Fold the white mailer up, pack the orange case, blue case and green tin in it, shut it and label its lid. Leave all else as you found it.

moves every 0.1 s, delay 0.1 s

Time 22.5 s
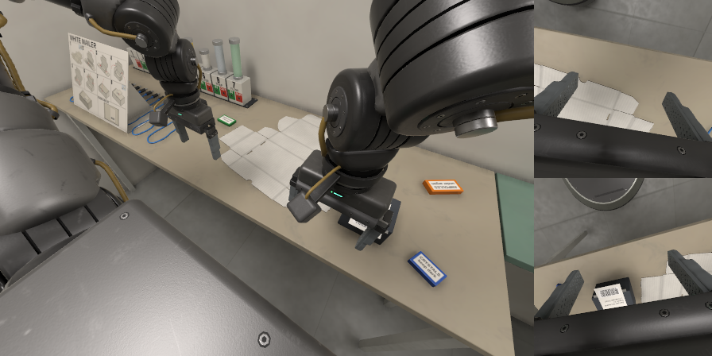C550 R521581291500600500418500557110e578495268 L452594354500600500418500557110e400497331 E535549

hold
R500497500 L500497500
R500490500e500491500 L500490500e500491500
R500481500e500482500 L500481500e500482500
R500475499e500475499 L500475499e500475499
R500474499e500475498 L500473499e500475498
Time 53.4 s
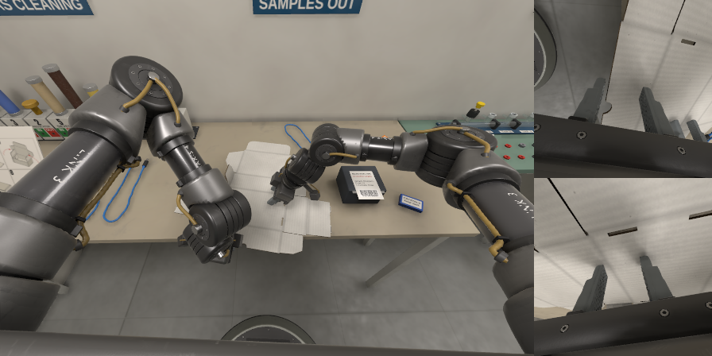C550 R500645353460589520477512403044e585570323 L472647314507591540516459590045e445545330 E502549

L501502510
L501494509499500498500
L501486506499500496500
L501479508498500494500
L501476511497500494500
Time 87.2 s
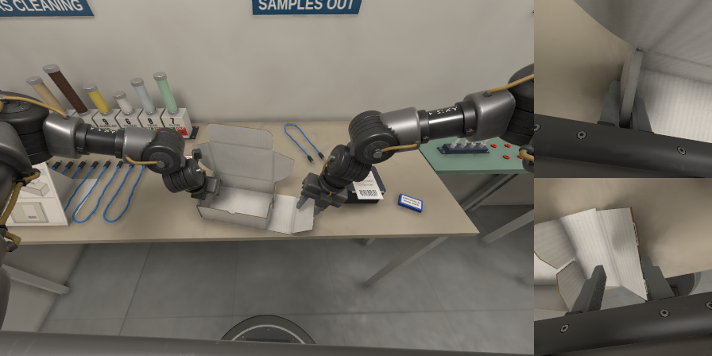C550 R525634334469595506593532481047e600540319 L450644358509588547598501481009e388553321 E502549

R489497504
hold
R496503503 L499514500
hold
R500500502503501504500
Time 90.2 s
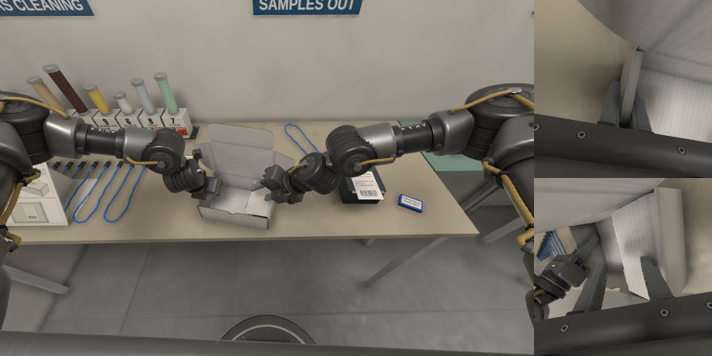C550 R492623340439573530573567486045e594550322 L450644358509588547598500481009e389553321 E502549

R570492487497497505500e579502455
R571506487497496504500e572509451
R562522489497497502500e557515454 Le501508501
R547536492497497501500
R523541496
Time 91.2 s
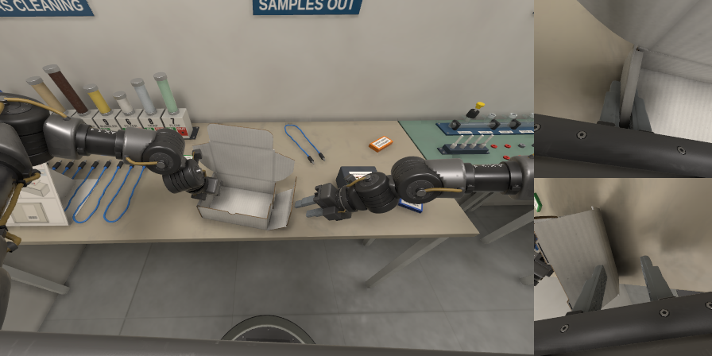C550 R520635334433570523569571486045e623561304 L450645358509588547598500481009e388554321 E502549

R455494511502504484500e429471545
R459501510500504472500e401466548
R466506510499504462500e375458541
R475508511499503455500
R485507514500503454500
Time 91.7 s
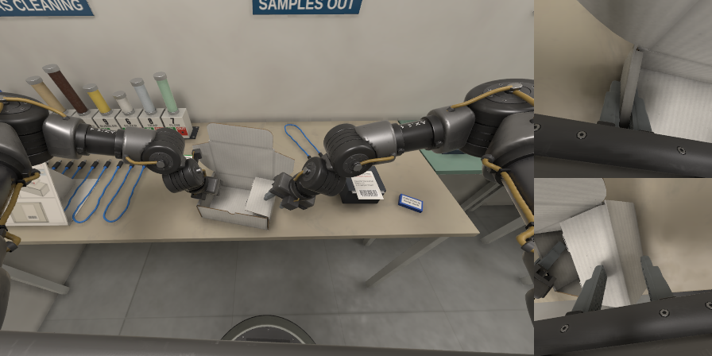C550 R500631338460587528588545483045e584547325 L450644358509588547598500481009e388554321 E502549

R497514517505503466500
R506521519510503480500
R513526522513502490500
R513523521513501494500 L500514500
R512518514508500496500
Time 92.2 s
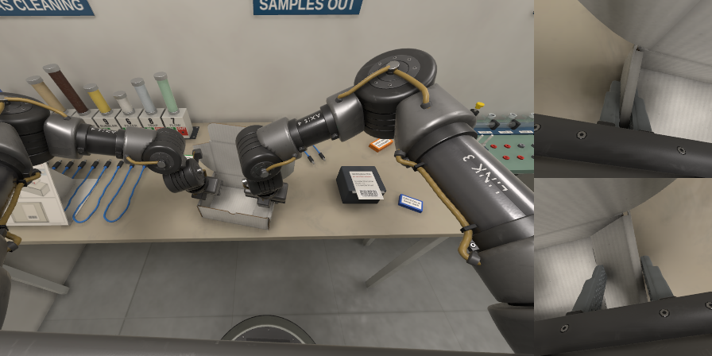C550 R498638345506592539598502480046e543541325 L450644358509588547598500481009e389554321 E502549

R510511506
R507507502
hold
hold
R500502502500500500460
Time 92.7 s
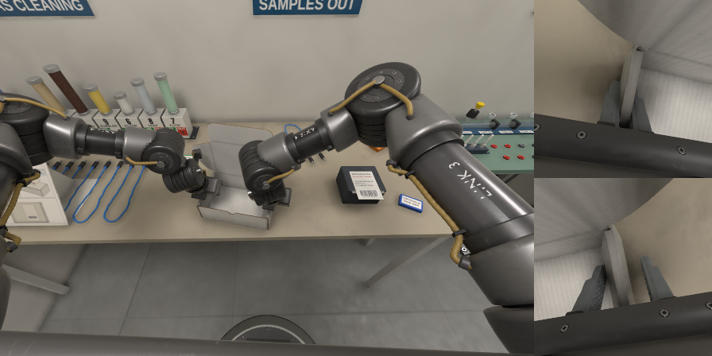C550 R501643348509588546598500481045e542545325 L450644358509588547598500481009e388554321 E502549

R500502502500500500460
R500502502500500499460
R504502501499500498466
R506502501
hold
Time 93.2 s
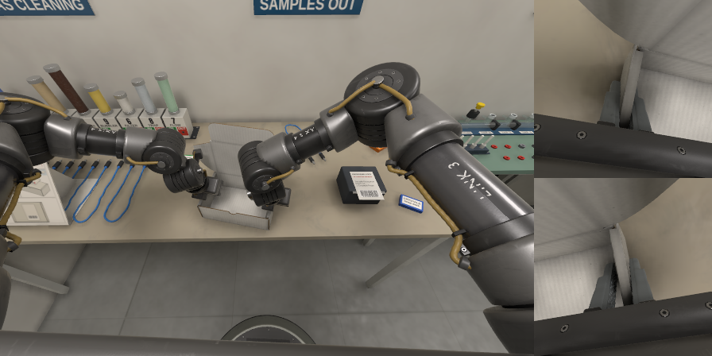C550 R502643348509588546598501480010e543545325 L451644358510588547598500480009e389554321 E502549

hold
R501506502500500500500
R501510502
R501514502
R501518502
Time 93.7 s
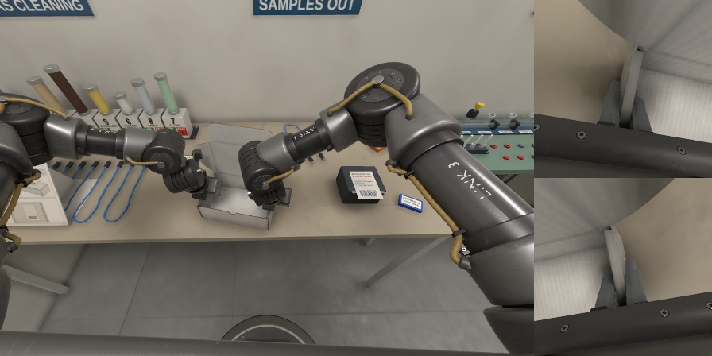C550 R501643348509588546598500480009e542545326 L450645358509588547598500480009e389554321 E502549

R501522502
R500524502
R501524502
hold
hold
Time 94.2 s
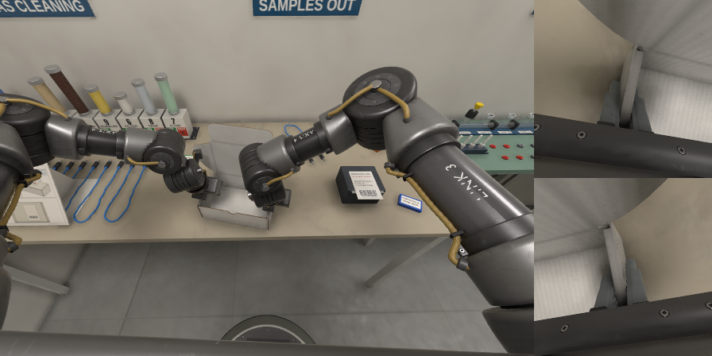C550 R501644348509588547598501480010e542547326 L450645359509588547598500480009e389554322 E502549

hold
R500517502 L499513500
R500510502e496500499 L500507501
R502502502e500496500 L503502501
R509500505498498500500e511495502 L510501502499498500500
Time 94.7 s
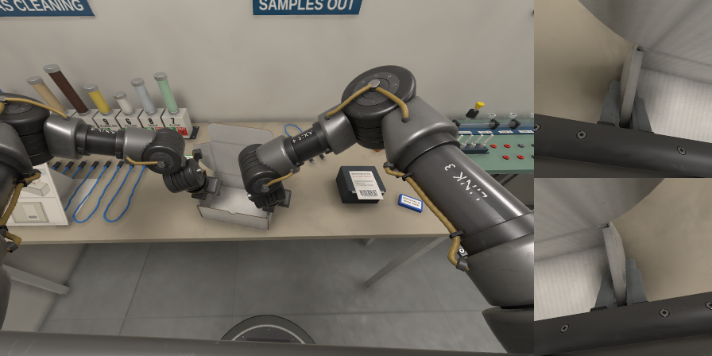C550 R501644348509588547598500480009e542546325 L450644358509588547598500480009e389554321 E502549

R518500509499496500500 L519501502499496500500
R529500511499494500500 L529501501499494500500
R535500514499493500500 L535501501499493500500
R537500516499492500500 L537501501500492500500e549498516
R536501515500492500500 L536501501500492500500
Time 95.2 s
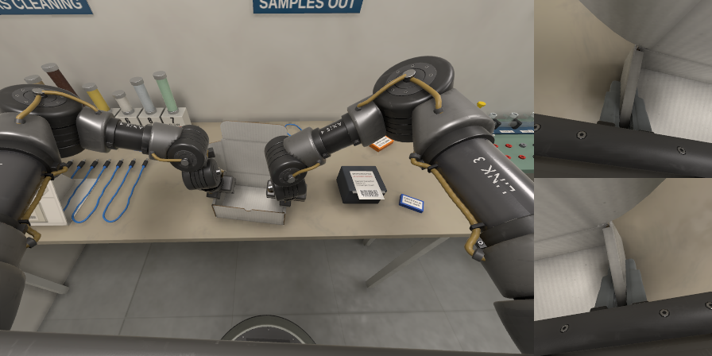C550 R513644352505588547599500489009e554544326 L461644358505588546599500490009e401553325 E502549

R531501513500494500500 L531501501500494500500
R524501510500495500500 L525501501500495500500
R513500506 L515501500
hold
hold
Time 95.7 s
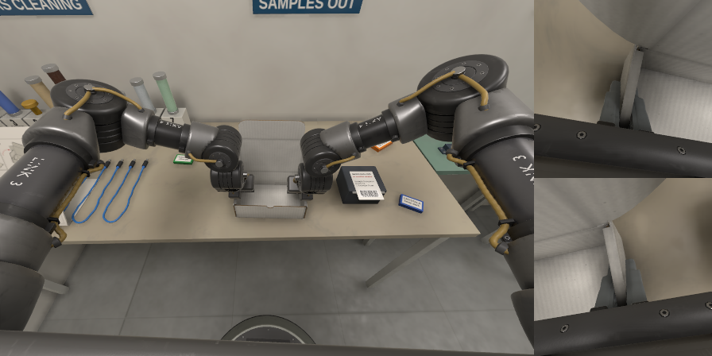C550 R525644357501588547600500499009e572543326 L473644358501588547600500498009e419553329 E502549

R498500500 L500501500500500500500
hold
B504500500
B517500500
L500501501 B533500500
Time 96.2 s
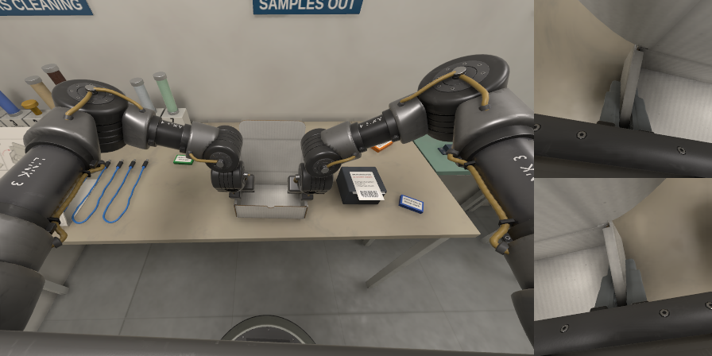C550 R526644358501588547600500499009e573543326 L473644359501588547600500499009e419553330 E502549

B545500500
B546500500
B539500500
B525500500
hold
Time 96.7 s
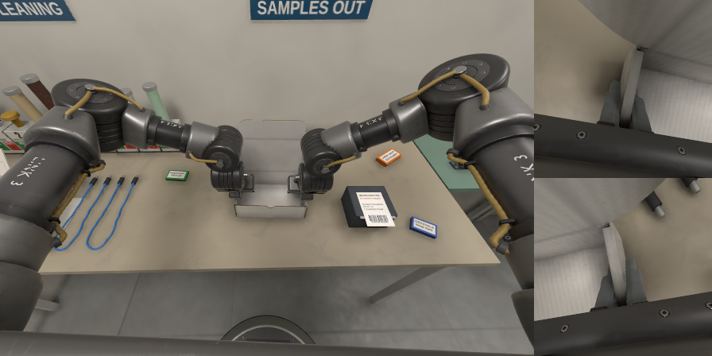C550 R526644357501588547600500498009e572542323 L473644358501588547600500499009e419553327 E502549

hold
hold
hold
hold
R500500501500500500540 L500500501500500500536
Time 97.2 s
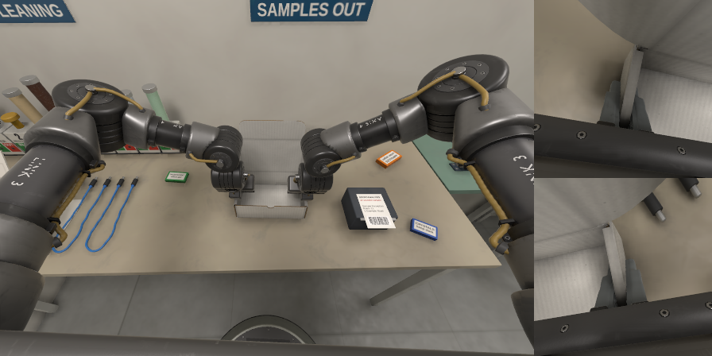C550 R526644358501588547600500498009e573543326 L473644359501588547600500499009e419553330 E502549

R500500500500500500540
R500500499500500500540
R500500499500500500540
R500500500500500500536
hold
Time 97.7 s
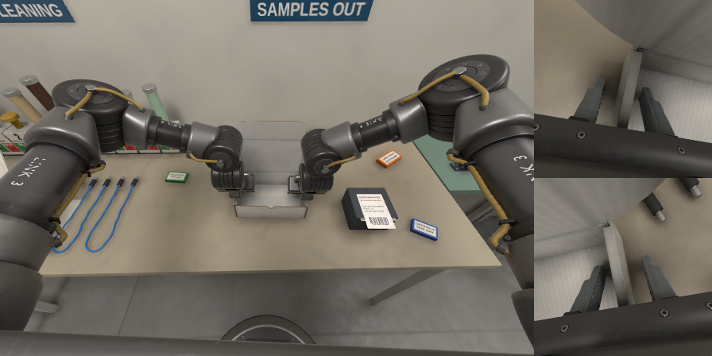C550 R526644357501588547600500499049e573543326 L474644359501588547600500499045e419553329 E502549

hold
L500500499
hold
hold
R500499499
L500499500
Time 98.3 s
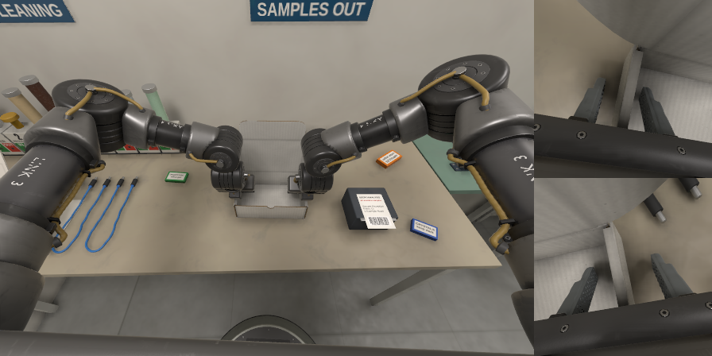C550 R526644357501588547600500499071e573543326 L473644358501588547600500499045e419553329 E502549

R500497499 L500498499
R500480492 L500481493
R502458484500501500500 L499461484e504460499
R512452484499504500500 L492450479499497497500e492447495
R526462490498508500500 L483453478497493493500
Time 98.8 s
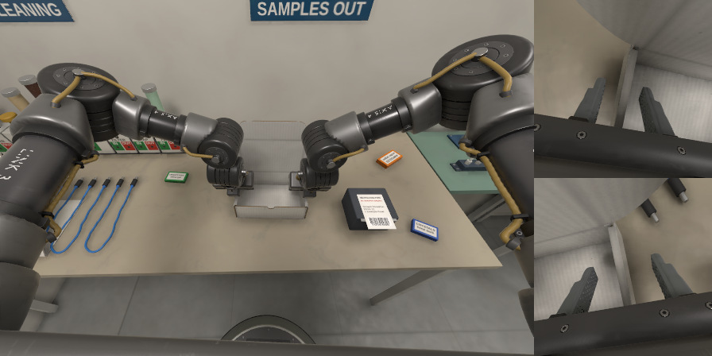C550 R526634353501588547600500498071e574536324 L473635354501588547600499499045e420547329 E502549

R544480502497513501500 L469464481494488488500
R557494513497517501500e541492489 L458473484491483483500
R566503519497520501500e544500488 L449479485489479480500
R567504519497520500500e540504488 L447479484487478479500
R566504520498520500500 L446479483486478479500
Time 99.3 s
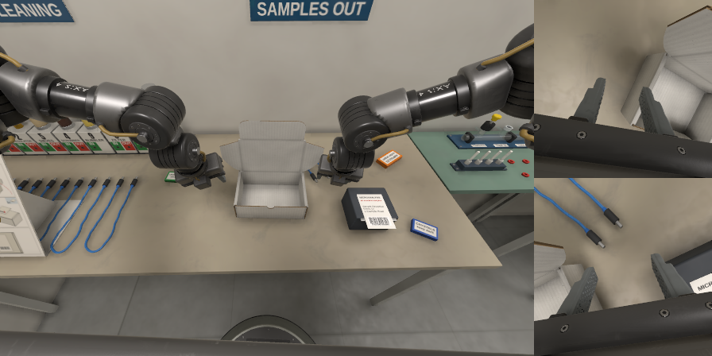C550 R551627357511590542596501472071e590528319 L455619345513592538594476525045e394533320 E502549

R565503524499520500500e537516488 L447479484485478480500
R562504531500519500500 L453483487486480484500
R559504536499518500500 L463486490489484488500
R557504540500517499500 L477491494493490492500
R555503541501516499500e503519502
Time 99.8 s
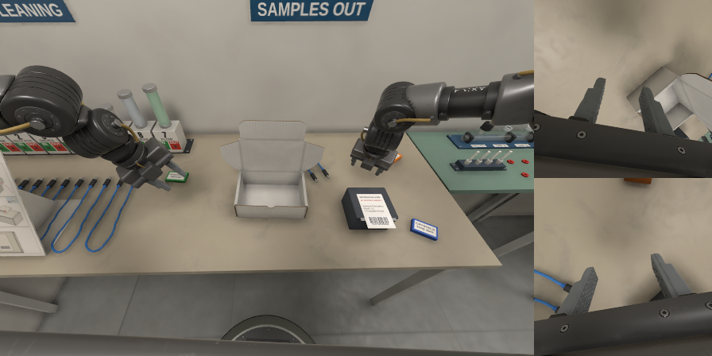C550 R582629372523591534582500443071e605534314 L433610339529592525570461560045e360536295 E502549

R556503542501517498500
R556504541501517499500 L501501500
R550503537502515498500
R539501530502511498500e479523512
R522500519501507499500
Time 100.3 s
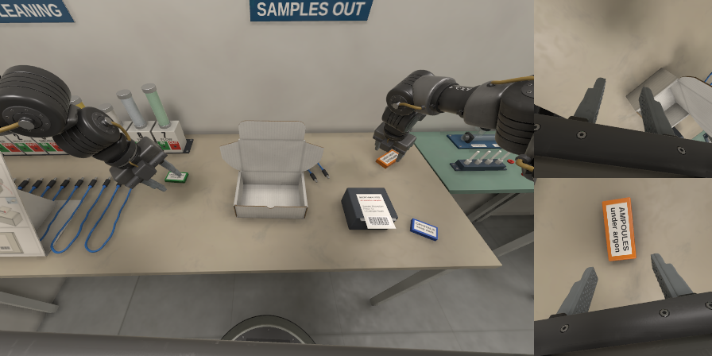C550 R608631391533590527563500423071e601544318 L431610338530592524569461562045e357537292 E502549

R509501508
R501500502501500499500
hold
hold
R499500501
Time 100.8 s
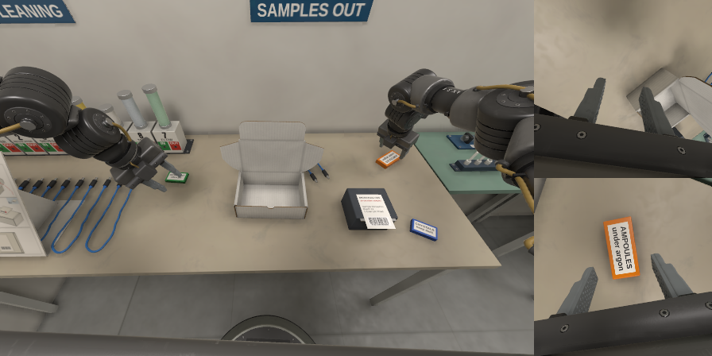C550 R612631395535590526560500420071e598549320 L431610339530592524569461561045e358537292 E502549

hold
hold
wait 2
R501499498 L500498499
L499498498
R501499498
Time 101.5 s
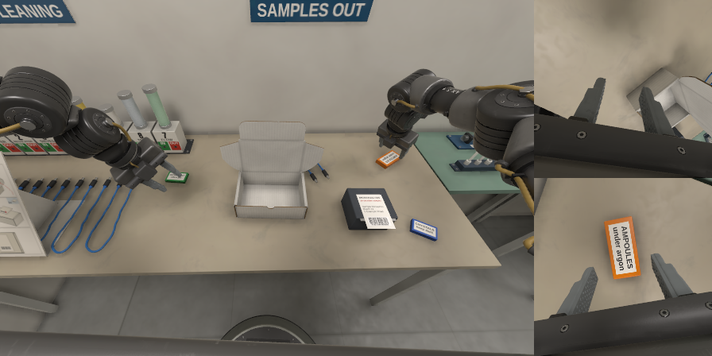C550 R612631395535590526560500420071e598549320 L431610338530592524569461561045e358537292 E502549

hold
hold
hold
R505515505500502500500
R510530509500503500500
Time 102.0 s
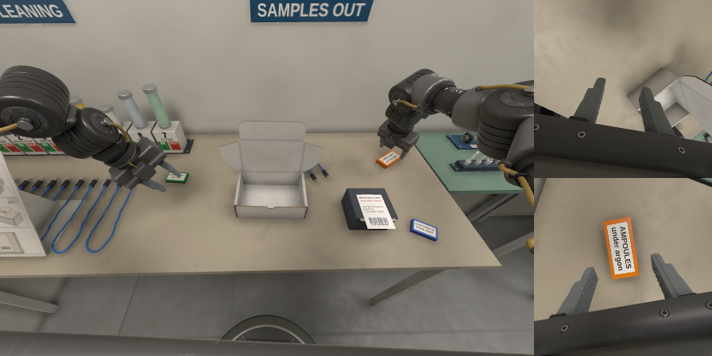C550 R613631394535590526560500420071e598548319 L431610338530592524569461561045e357537292 E502549

R512537510500503500500
R511532509500503500500
R508522506
R505513504
R503505502
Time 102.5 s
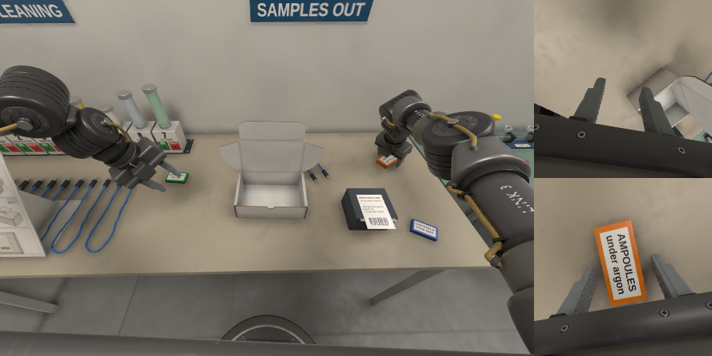C550 R617646398536590524556500417071e585564323 L431610338530592524569461561045e357537292 E502549

hold
hold
hold
R500500500500500500472
hold
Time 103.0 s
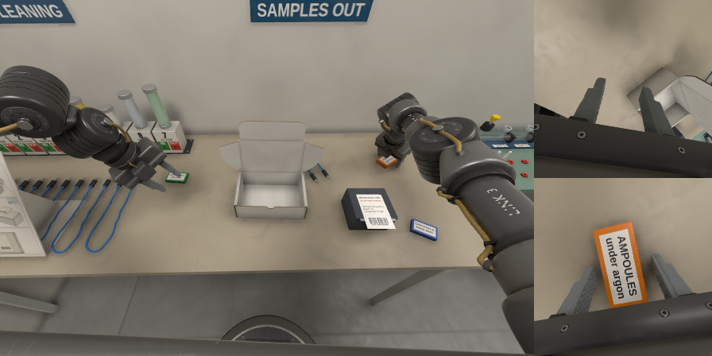C550 R618647399536590525556500417071e582567323 L431610338530592524569461561045e357537292 E502549

hold
hold
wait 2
R500499500
R500497500
R498485498499499500500
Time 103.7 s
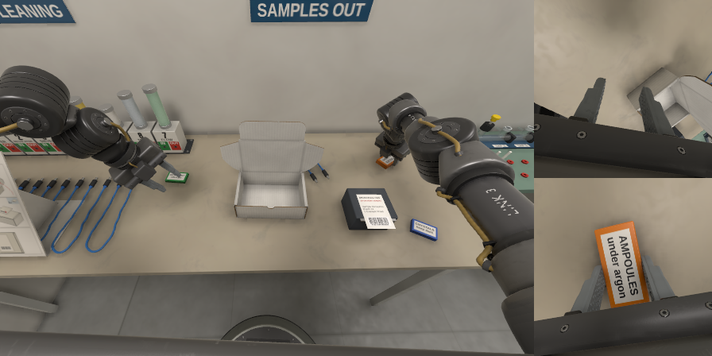C550 R618646399536590525556500417047e582568323 L431610338530592524569461561045e357537292 E502549

R493466494498496500500
R480458487495489501500
R463464475491479503500
R450475467488471504500
R446480464488468504500
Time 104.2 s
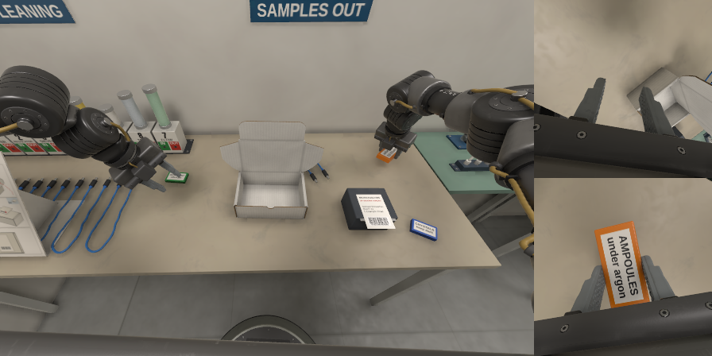C550 R608632392530592524572494430047e596551320 L431610338530592524569461561045e357537292 E502549

R444483463488467504500
R444483463489467505500
R444483462490466505500
R445482462492466505500e506480493
R444482462493465506500
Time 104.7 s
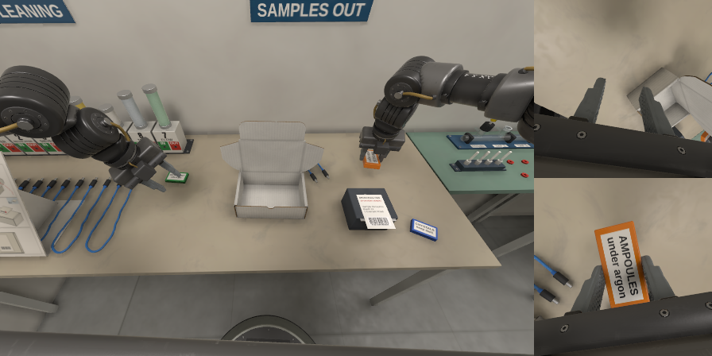C550 R581623374512597519598492481047e606538315 L431610338531592524569461561045e357537292 E502549

R444482463494466506500
R443483463495465506500
R444483463497465506500
R443482462498465507500
R444482462499466508500e494489500
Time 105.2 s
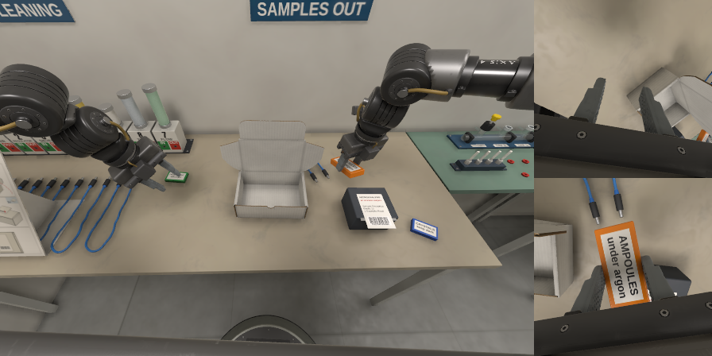C550 R554614356493599514592501539047e607530313 L431609338531592524569461561045e357537292 E502549

R443485465500466508500e490491503
R443489469502465508500e486496506
R443499479503465508500e483503510
R442511491504465509500
R442521502506466510500
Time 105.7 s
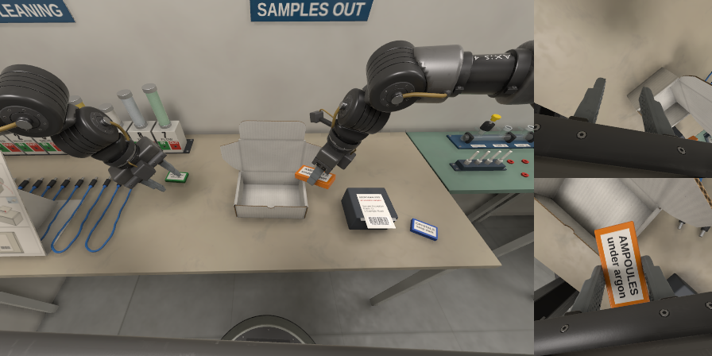C550 R527609342474596508554508584047e602527315 L431609338530592524569461561045e357537292 E502549

R442528509507466510500
R446529511508469510500
R455526510508474509500
R469518507506483507500
R485509504
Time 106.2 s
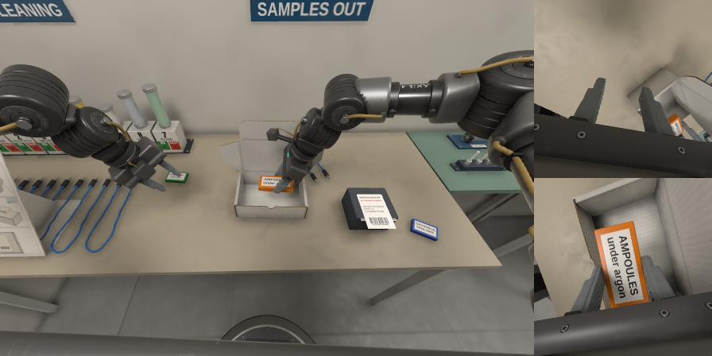C550 R501621346458591501505501600047e587540322 L431609338530592524569461561045e358537292 E502549

R496502501501498501500
hold
hold
R502515502
R503530503
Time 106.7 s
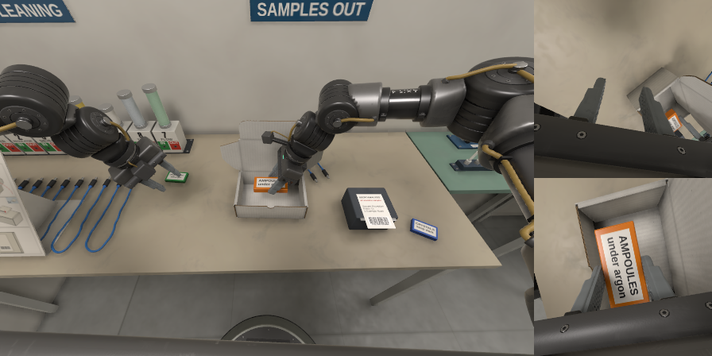C550 R499623346456590501501500600047e585542323 L431609338530592524569461561045e357537292 E502549

R503541502
R502541501
R500536499
R500528500
R500519500
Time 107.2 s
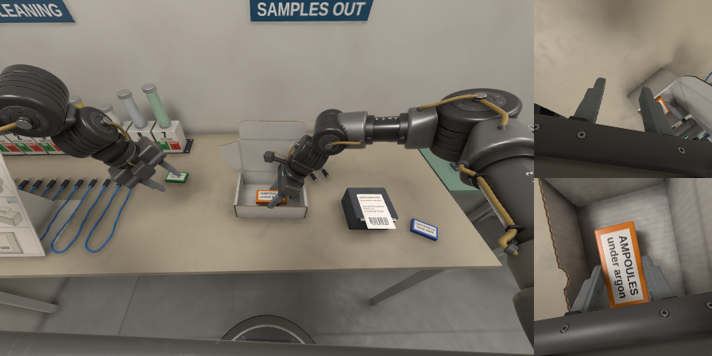C550 R500641347456590500501500600047e584554324 L431609338530592524569461561045e357537292 E502549

R500511500e498504500
R500505499
hold
hold
R500500500500500500523
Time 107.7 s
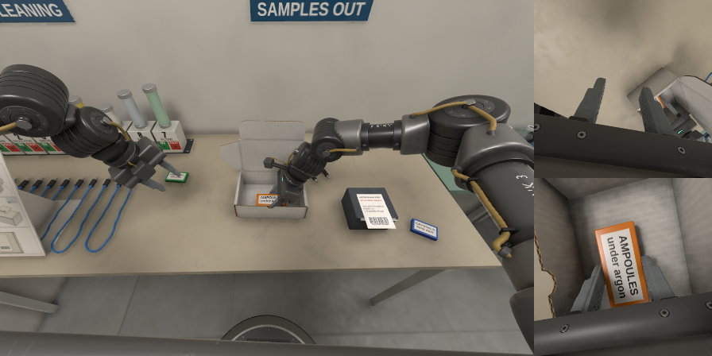C550 R500645347456590501502500600047e583557324 L431609338530592524569461561045e357537292 E502549

hold
hold
R501499500
hold
hold
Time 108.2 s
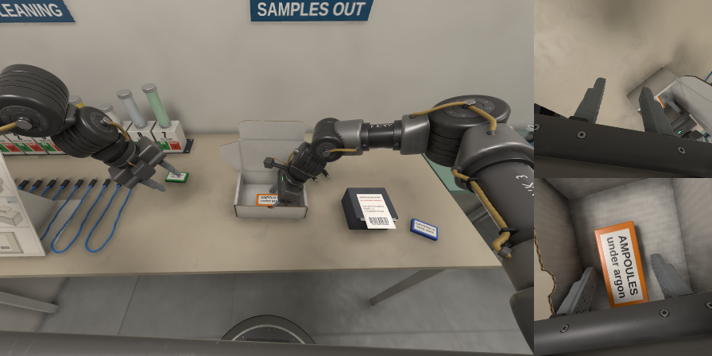C550 R500645347456590501502500600070e583557324 L431609338530592524569461561045e357537292 E502549

R500495500
R500475500
R503454499500501500500
R513448497499502499500
R526458493498503497500
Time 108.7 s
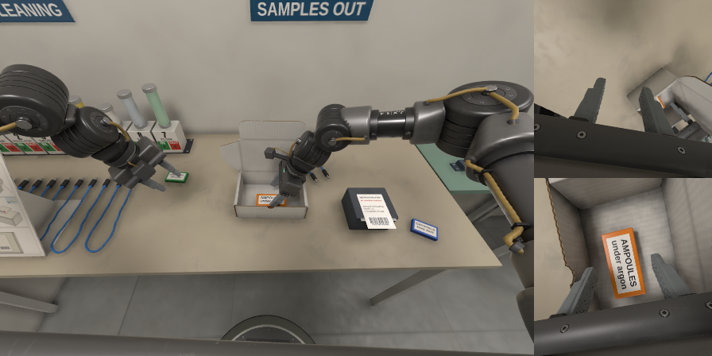C550 R501634347456590501502500600070e585551324 L431609338531592524569461561045e358537292 E502549

R543473491497504495500
R555484489497506494500
R563490487497507493500
R565491486497507493500e540483478
R564491485497507492500
